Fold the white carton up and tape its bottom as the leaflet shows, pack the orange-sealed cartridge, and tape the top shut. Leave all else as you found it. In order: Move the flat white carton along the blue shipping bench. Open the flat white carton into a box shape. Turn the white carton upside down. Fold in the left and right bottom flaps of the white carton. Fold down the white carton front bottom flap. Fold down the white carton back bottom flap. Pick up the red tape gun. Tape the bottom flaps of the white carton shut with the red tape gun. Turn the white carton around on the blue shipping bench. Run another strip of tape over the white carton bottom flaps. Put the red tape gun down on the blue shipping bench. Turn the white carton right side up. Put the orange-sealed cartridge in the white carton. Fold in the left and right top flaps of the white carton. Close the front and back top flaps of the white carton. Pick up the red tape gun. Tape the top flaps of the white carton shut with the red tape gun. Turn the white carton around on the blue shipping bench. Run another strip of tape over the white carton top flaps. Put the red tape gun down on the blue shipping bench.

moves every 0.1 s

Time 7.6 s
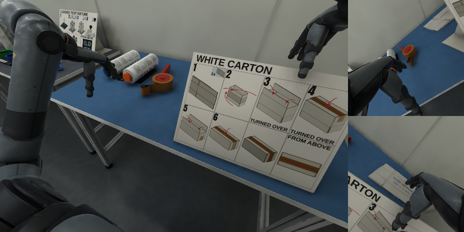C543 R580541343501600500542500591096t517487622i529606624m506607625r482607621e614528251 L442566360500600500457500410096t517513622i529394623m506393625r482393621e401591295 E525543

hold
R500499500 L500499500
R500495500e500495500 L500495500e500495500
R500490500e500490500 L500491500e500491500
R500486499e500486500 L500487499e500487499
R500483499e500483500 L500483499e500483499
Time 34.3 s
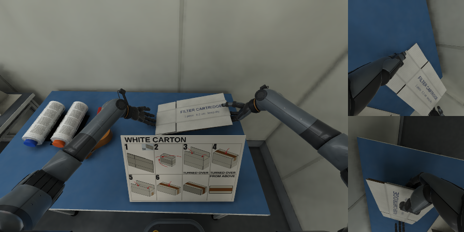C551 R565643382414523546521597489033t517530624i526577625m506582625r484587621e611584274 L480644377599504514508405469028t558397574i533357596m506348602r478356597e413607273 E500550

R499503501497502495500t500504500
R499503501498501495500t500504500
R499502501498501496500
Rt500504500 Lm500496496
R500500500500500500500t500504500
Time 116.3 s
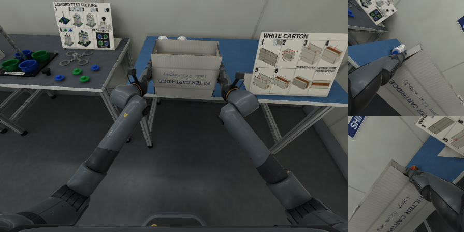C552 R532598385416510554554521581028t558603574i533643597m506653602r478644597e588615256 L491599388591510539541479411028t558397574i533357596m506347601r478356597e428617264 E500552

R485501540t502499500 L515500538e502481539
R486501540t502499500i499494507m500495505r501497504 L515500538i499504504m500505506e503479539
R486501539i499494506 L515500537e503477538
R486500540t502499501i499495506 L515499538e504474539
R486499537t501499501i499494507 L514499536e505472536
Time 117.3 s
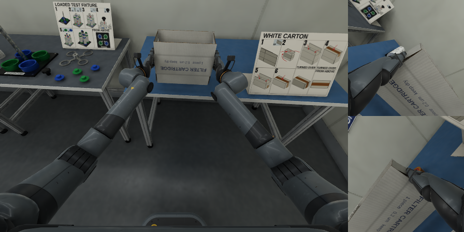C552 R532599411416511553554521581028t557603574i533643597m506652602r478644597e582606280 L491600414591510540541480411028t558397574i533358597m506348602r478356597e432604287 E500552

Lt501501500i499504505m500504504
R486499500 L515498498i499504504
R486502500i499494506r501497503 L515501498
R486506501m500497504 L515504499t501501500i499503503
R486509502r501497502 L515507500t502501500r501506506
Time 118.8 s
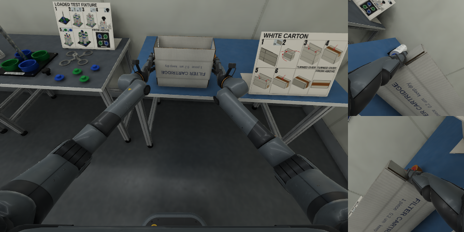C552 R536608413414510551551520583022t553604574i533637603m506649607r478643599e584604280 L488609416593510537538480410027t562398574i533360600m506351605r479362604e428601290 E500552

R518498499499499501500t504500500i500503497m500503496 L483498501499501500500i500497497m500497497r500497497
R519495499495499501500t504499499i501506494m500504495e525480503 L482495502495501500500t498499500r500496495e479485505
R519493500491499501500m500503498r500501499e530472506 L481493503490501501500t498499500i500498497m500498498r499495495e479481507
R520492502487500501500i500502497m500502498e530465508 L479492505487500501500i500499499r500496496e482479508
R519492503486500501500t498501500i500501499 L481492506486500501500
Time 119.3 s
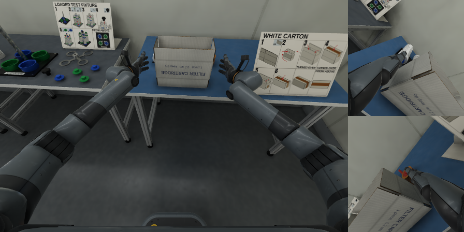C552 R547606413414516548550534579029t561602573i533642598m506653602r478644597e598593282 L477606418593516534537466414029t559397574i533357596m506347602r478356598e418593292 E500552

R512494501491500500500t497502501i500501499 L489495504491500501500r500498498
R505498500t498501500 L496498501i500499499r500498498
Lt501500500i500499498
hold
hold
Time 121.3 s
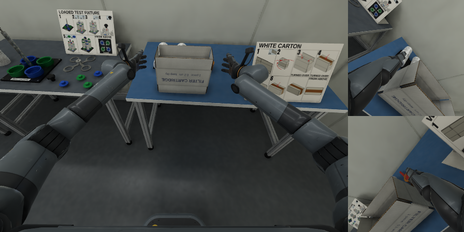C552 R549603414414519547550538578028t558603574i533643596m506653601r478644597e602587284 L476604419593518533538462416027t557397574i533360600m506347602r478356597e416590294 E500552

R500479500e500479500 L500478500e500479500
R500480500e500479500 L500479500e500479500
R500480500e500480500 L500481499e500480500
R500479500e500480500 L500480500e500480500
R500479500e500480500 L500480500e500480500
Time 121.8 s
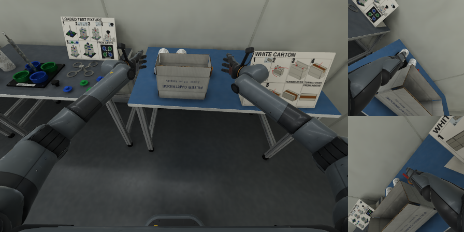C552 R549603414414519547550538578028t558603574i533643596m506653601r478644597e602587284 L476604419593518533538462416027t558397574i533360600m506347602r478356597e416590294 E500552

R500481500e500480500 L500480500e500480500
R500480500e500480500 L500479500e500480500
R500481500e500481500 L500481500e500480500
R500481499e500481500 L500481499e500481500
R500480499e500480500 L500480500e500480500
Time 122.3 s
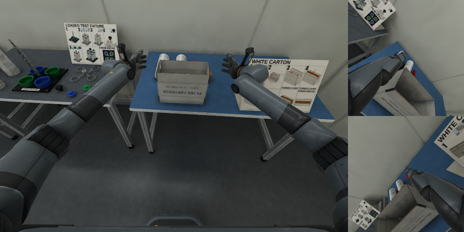C552 R549604414414519547550538578028t558603574i533643596m506653601r478644597e602587284 L476604419593518533538462416027t558397574i533360600m506347602r478356597e416590294 E500552

R500482500e499480500 L500482500e501480500
R500487500e498482500 L500487500e502482500
R499494500e499490500 L500494499
R500498500e500498500
Re500501500
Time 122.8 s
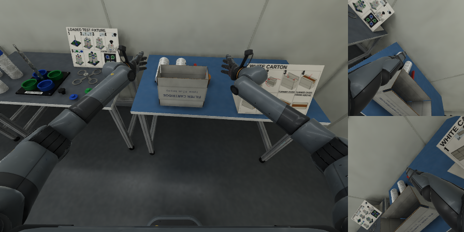C552 R549605414414519547550538578028t558603574i533643596m506653601r478644597e601586284 L476606419593518533538462416027t558397574i533360600m506347602r478356597e417589294 E500552

R500499500
hold
hold
R500501487497500500500 L500501488497500501500
R501505469492500501500 L502505470492501501500
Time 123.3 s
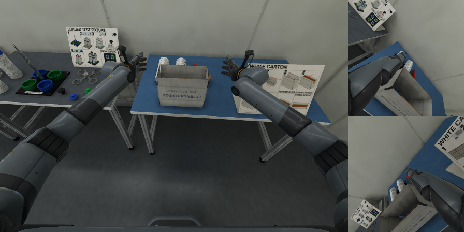C552 R549606411414519547550540577028t558603574i533643596m506653601r478644597e603587282 L476606417592520533538461416027t558397574i533360600m506347602r478356597e416590292 E500552

R502507456489500501500 L503507457489501501500
R501506452488500501500 L503506453488500501500
R501507454488499501500e524489473 L503507455488501501500
R501510456488499501500e523485474 L503509457488501500500
R501511457488499501500 L503510459488501500500
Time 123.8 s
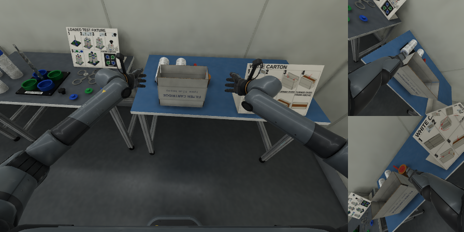C552 R550611387414528542550556566028t558603574i533643596m506653601r478644597e615584267 L477611393592528527539444427027t558397574i533360600m506347602r478356597e405596280 E500552

R501510456488499501500 L503510457488501501500e482499480
R501510456488499501500 L504510456488502501500e483498482
R501510455488499501500 L504510456488502501500e485499482
R502511456487499501500 L503510458488501501500e487499483
R502512457487500501500 L503511459488501501500e488498483
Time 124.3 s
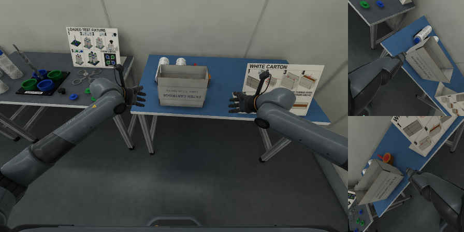C552 R551617361413536534549572549028t558603574i533643596m506653601r478644597e624575253 L479617367591536519540429443027t558397574i533360600m506347602r478356597e396596268 E500552

R502512458488500502500 L504513458487501501500e489498483
R502512457488499502500 L504513458487501501500e490497484
R501509468491499501500 L502509469491502500500
R500504486 L501504486496502500500
hold
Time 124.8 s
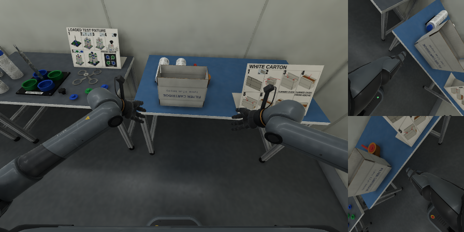C552 R552622345412538529548579539028t558603574i533643596m506653601r478644597e628565245 L480622352591539512540421453027t558397574i533360600m506347602r478356597e392596262 E500552

R500501502499499500500
hold
hold
hold
hold
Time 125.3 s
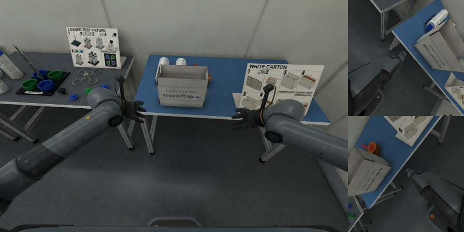C552 R552622345412539528547579538028t558603574i533643596m506653601r478644597e628565245 L480622352591539512540421453027t558397574i533359599m506347602r478356597e392596262 E500552

B501500500
B507500500
B517500500
B529500501
B540500502
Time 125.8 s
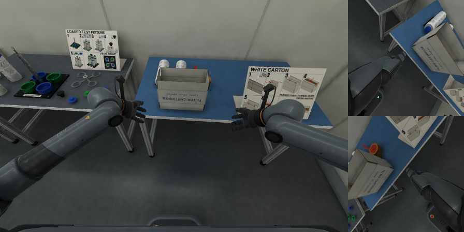C552 R552622346412539529547579539028t558603574i533643596m506653601r478644597e628565244 L480622353591539512540421453027t558397574i533359599m506347602r478356597e392596261 E500552

B549500502
B555500502
B561500502
B564500503
B565500503
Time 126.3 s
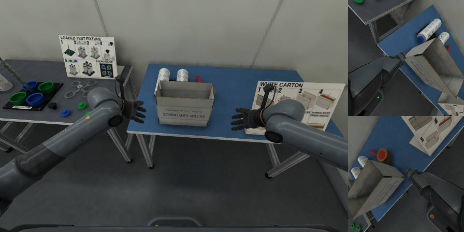C552 R552622345412539528547579538028t558603574i533643596m506653601r478644597e628565241 L480622352591539512540421453027t558397574i533359599m506347602r478356597e392596258 E500552

B563500503
B560500503
B553500502
B547500502
R500498497 B537500501
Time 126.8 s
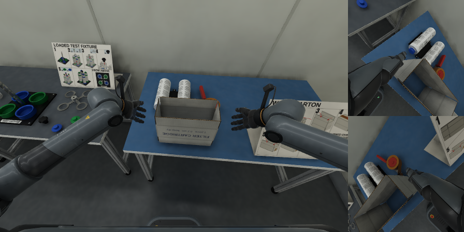C552 R552622345412539528547580538028t558603574i533643596m506653601r478644597e628565242 L480622352591539511540421454027t558397574i533359599m506347602r478356597e392595259 E500552

B527500501
B516500500
hold
hold
hold
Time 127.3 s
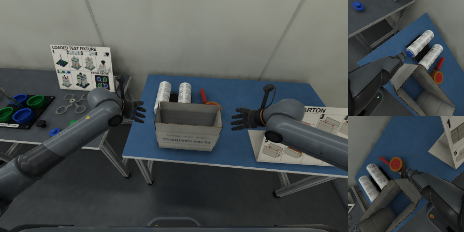C552 R552622345412539528547579538028t558603574i533643596m506653601r478644597e628565245 L480622352591539512540421453027t558397574i533359599m506347602r478356597e392596262 E500552

hold
hold
R498502496501489494500 L501501501501500500500
R496502488502477488500 L502500498
R497501485503473486500 L502500496502500500500
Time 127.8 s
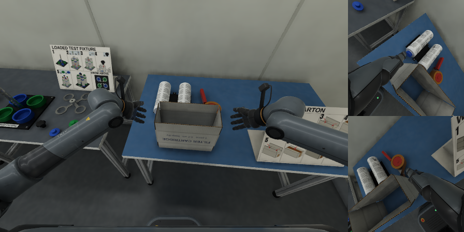C552 R551623341413548510546573550028t558603574i533643596m506653601r478644597e628562247 L480622351591539512540422452027t558397574i533359599m506347602r478356597e392596261 E500552

R498501485503473486500 L502500497
R501502486502473485500 L502500498502499499500
R503503488502473485500 L502500499503499499500
R504503488503473486500 L502500498
R505502488503473486500 L502500497502500500500
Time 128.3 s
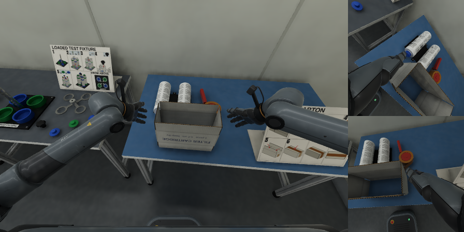C552 R553625333434571474532558575028t558603574i533643596m506653601r478644597e628558251 L481622350591538515540423450028t558397574i533359599m506347602r478356597e392597259 E500552

R507501489503474486500 L502500497502500500500
R508500490503474486500 L502500497502500500500
R510501491503474487500 L501500497503502499500
R512501493504474488500 L500499496504503498500
R513501494504475489500 L498498495504505497500
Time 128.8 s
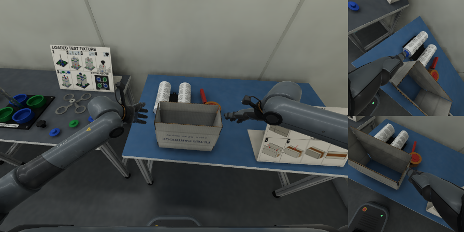C552 R560627327472586456504547588028t558603574i533643596m506653601r478644597e627557254 L482622348593535514536426444028t558397574i533359599m506347602r478356597e392598256 E500552

R514501494505475491500 L496498494505507496500
R515501495506476493500 L495498493506509495500i500498497
R516502497506476494500 L494497492507510494500
R517502499506476496500 L492497492508512493500
R517503500506477498500 L490498493509514493500
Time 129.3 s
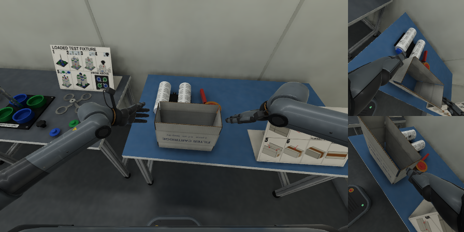C552 R570628326502592461468538587028t558603574i533643596m506653601r478644597e628552252 L479620344597524499516431429027t558397574i533359599m506347602r478356597e387593250 E500552

R517503501506478499500 L487498493509516492500
R517504502507478500500 L485498494510518492500
R517505504507478502500 L484499496511520491500
R517506505507478504500 L483500497512522489500
R516507507507478505500 L482500499513524488500
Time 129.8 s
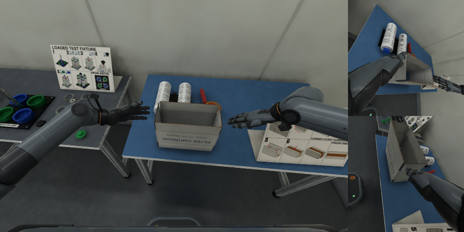C552 R579631328512597478433525570028t558603574i533643596m506653601r478644597e628547249 L470620341594510467477448418027t558397574i533359599m506347602r478356597e386592250 E500552

R516508509506478506500 L481501501514525488500
R514508511506478507500 L482503504514525488500
R512508511507478506500 L483504507514525488500
R511507512507478506500 L484505510513526488500
R509507513506479506500e498519510 L487505511513525489500
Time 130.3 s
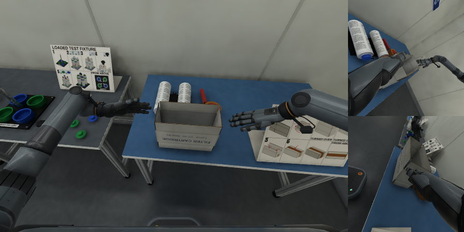C552 R586635335506600494408508538028t558603574i533643596m506653601r478644597e628553250 L459621343571504430432481430027t558397574i533359599m506347602r478356597e400599269 E500552

R500506512505484504500 L498504509510519492500
R490504509503489503500 L510503506507514495500
R480501504501494501500 L519502501504508498500
R475500502 L525500498
R475501501 L525501497
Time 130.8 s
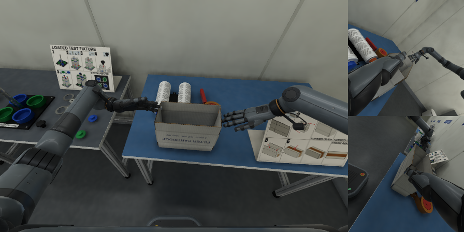C552 R578637339503600499403504524028t558603574i533643596m506653602r478644597e626561256 L467622345559507419420492441027t558397574i533359599m506347602r478356596e411598283 E500552

R477503501 L522503497
R479507501 L520507498r500501501
R480511501 L521512498
R481516501 L520517497r500500501
R485517502m500504496 L515518498r500500501
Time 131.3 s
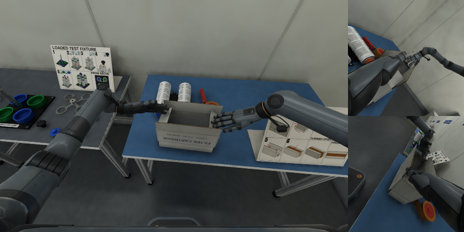C552 R568641340502600499403502525028t558603574i533643596m506652602r478644597e625566259 L476627344560508420421493440027t558397574i533359599m506347602r478357597e415601283 E500552

R491513501m500503497 L509513499
Rt498501500 Lr500499500
Rm500501499 L502505499
Rm500501499 Lr500499499
R497503501t499501501 L500504500
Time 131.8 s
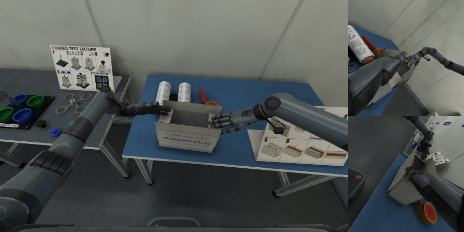C552 R566643340501600500403501524030t558603574i533643596m506656598r478644597e624568260 L478628344560509420421494440027t558397574i533359599m506347602r478356597e417602283 E500552

Lr500499499
R498503500m500499501 L509504499r500499498
R499504500499501497500t499500500 L525504498497502500500
R499505499499502497500m500498502 L537504497497503500500r500500499
R500505498t497501500m500497503 L541503496497504500500r500501500
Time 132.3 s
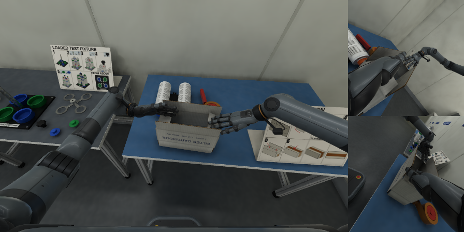C552 R566643339501600499403501525031t559603574i533643596m506657596r478644597e624568259 L489629343559508419419495441027t558397574i533359599m506347602r478357599e421604284 E500552

R502505499499502497500m500496505 L541502497497503500500r500499498
R502505498499503498500m500495505 L540501497497502500500e518500507
R502504497t498501500m500493508 L538500498e517499507
R502504497500502497500m500492509 L538500497500501499500e519501506
R502505498499502497500m500491510 L538501497500502499500r500497495
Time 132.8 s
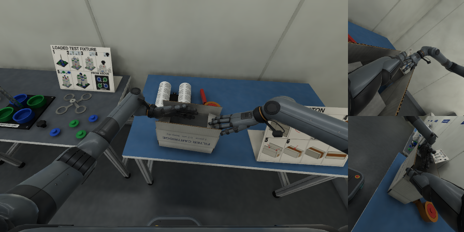C552 R567644338501600500404501528029t557604574i533643596m506656596r478644597e625568258 L511629341556505417417495444027t558397574i533359599m506347602r478358600e431605287 E500552

R502505498499502498500 L538500498499501499500r500497496
R502506497m500490511 L537501498499501499500
R503506497m500490512 L534503497499501498500r500498497
R503506497498501497500m500489512 L526506498500501496500
Rm500490511 L511513500499500495500
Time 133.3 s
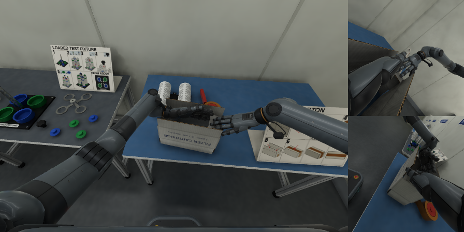C552 R567645338500600500404500530028t558603574i533643596m506652601r478644597e625567257 L526630341555504417417497445027t558397574i533359599m506347602r479360602e443604290 E500552

R503495498t499501500 L504514498499501495500
R510475499m500494507 L503511497r499495493
R512461498500502498500t499501499m500498503 L501505498497501496500r499495493
R507462494501505500500m500505496 Lr500496495
R497475489502510502500m500506493
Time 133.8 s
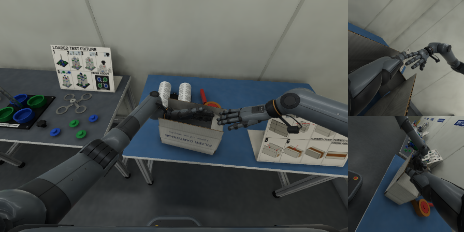C552 R571631336501600501406501533025t558604573i533643596m506648608r478644597e628557253 L527633340555502416416500445027t558397574i533359599m506347602r478358600e447602292 E500552

R487490485503515504500t500500501 L500504499r500500499
R482500485504516504500t500499501m500503496
R481504488504514504500t501499501
R483505490504512504500t497501500 Lr500499499
R483505490504512504500t496502500 Lr500496495
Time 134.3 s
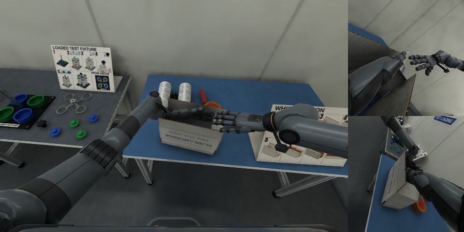C552 R561629328495599509419490558028t558603574i533643596m506653601r478644597e629544245 L527632340555501416416501445028t558397574i533359599m506347602r479360602e447602292 E500552

R480506490503512505500t500500499
R477506490503511505500t501500500e504534481
R479505491504511505500e501552471 Lm500500499
R481506492505513504500t499500500i500500499e495560467
R474507490506517505500t499500500i500499500e484572463
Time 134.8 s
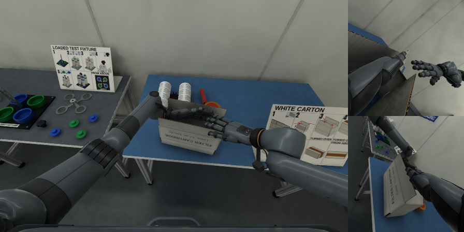C552 R548632321489598518437479575028t558603574i533643596m506653601r478644597e629563233 L527632340555501416416501445028t558397574i533359599m506347601r479359601e447602292 E500552

R467508490507520506500t499500500i500500499e473577462 Lm500501501
R468508492506518506500i500501500e465569467
R473509494505515505500i500501500e462556471
R481511496504510503500e467539477
R489513499502506501500 Lm500501502
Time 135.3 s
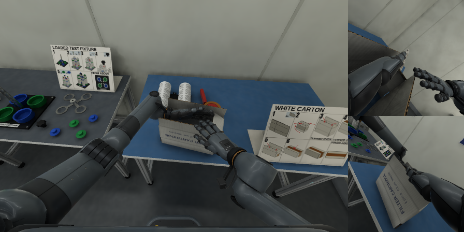C552 R534636317487594531463466587029t558603574i533643596m506653601r478644597e611596216 L527632340554501416416501446028t558397574i533359599m506347601r479359601e448602292 E500552

R496515501501502501500
R500516502
R501516502500500500500 Lm500500501
R501514501
R501511501m500497504 Lm500499499
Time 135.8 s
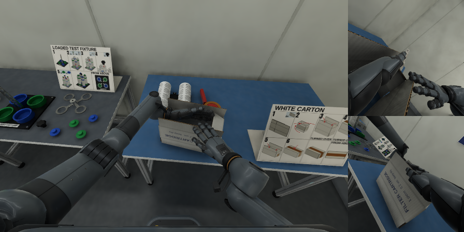C552 R533642318487593534464464586031t558603574i533643596m506657595r478646595e606601213 L527632340555501416416501445027t558397574i533359599m506348603r479359601e447602292 E500552

R502508501m500496505 Lm500502502
Lm500499499
Rm500495507r500497504 Lm500498497
R502506502497499500500m500492510 L500506500
R502506503497496500500m500491511r501496505 L497506500498500501500
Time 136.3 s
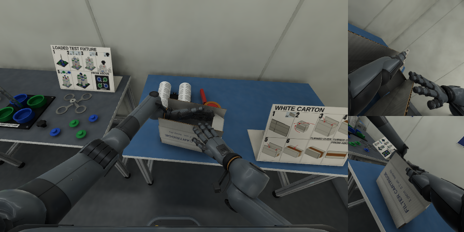C552 R533642318486593534463463585031t558603574i533643596m506657596r478646595e605601212 L527632340555501416416501445027t558397574i533359599m506348603r479359601e447602292 E500552

R503507504496494499500m500492509 L494505501498499501500m500498496
R503507505496493499500m500491510 L492506502498498500500
R501507505496492499500m500491510r500497504 L489506502498497500500m500497495
R500507505496492499500m500492509r500497503 L487506502498497500500m500500499
R500507505496492499500m500492509 L487505502498497500500i500499498
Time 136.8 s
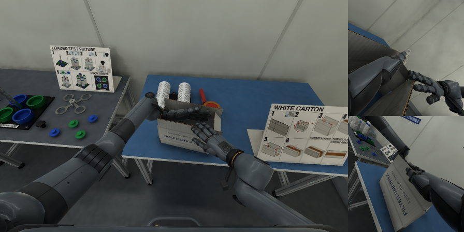C552 R533642319481593532452463579029t558603574i533643596m506655599r478643599e612596218 L523632340557502418418500443026t558397574i533359598m506350605r478359601e442605289 E500552

R500506505496492498500m500492509 L489504502498497499500
R502503503497493498500m500492510 L490499502498497499500i500498497m500500499
R502495501m500491510r500502498 L491487502498497500500i500497497m500496495e484502494
R501487501i500499500m500491510 L493475501498498501500e481501494
R502482501m500493508r500502498 L494470501499499501500i500497497e483500496
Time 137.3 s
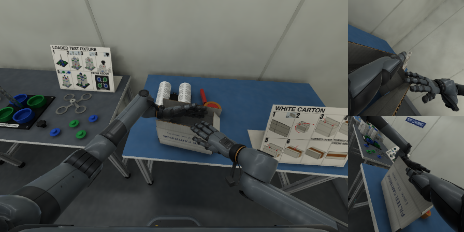C552 R534639320480594529446465576025t558603574i533642597m506647608r478643598e618589224 L519625340560503420420497440027t558397574i533357597m506351606r478359601e435606285 E500552

R506481501498498499500m500498502 L496472500500500501500i500498497e486500498
R514484504497494497500i500501499m500504496 L498477500500500501500
R522487508497490495500m500505495 L499484500
R527491512496486494500m500506493 L499492501499500500500i500499498
R531493514495485494500 L499497501i500499498
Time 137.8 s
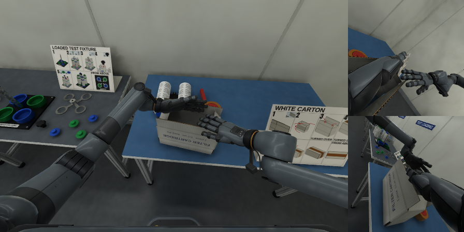C552 R544631323483597520430474567027t558603574i533643596m506651603r478644597e628564237 L518616340560503420420496440026t558397574i533359599m506350606r478359601e430606285 E500552

R529494513495488494500m500502497 L499499501500500500500i500499498
R523495511496491495500 Li500498497
R519497509497493496500
R517497508498493497500e497483509
R516497507498492497500e498492506
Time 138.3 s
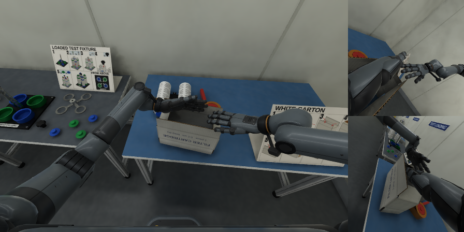C552 R556630329489599512418484555028t558603574i533643596m506653601r478644597e628540249 L518616340560503420420496440026t558397574i533360600m506350606r478359601e430606285 E500552

R519497509496490495500e499498507
R525495514495486494500e499507511
R529493519494483493500e499513515
R532493522493481492500e498518520
R530493522494482493500e497520522 L499500500
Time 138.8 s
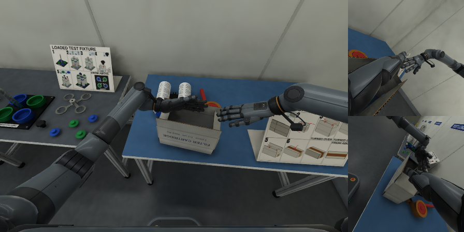C552 R572627338500600502404500529028t558603574i533643596m506653601r478644597e627544255 L518616340560503420420496440026t558397574i533360600m506350606r478359601e430606285 E500552

R518496513496489496500 L499500500
hold
hold
hold
hold
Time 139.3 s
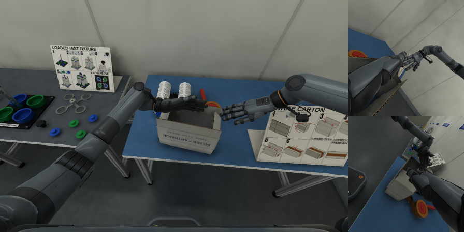C552 R575626340502600499403502523028t558603574i533643596m506653601r478644597e626547259 L518616340560503420420496440026t558397574i533360600m506350606r478359601e430606285 E500552

hold
R501501501
R500501501500500499500
hold
hold
